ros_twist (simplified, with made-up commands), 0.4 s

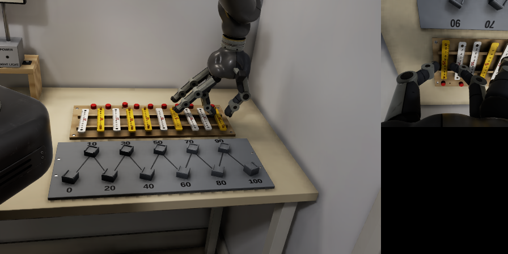R 741 -100 45, -1 2 -100, -60 80 2, 23, tips 0 -24 176, 30 125 157, 0 22 178, -30 125 157. Camera -144 -406 520, 79 35 -50, 45 -89 10

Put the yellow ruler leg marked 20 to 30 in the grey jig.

twist: {linear: {x: 0.001, y: 0.000, z: -0.025}, angular: {x: 0.00, y: 0.00, z: 0.00}}
gripper: {position: 0.023}
thumb: {thumb_x: 0.000, thumb_y: 0.000, thumb_z: 0.000}
index: {index_x: 0.000, index_y: 0.000, index_z: 0.000}
middle: {middle_x: 0.000, middle_y: 0.000, middle_z: 0.000}
ring: {ring_x: 0.000, ring_y: 0.000, ring_z: 0.000}
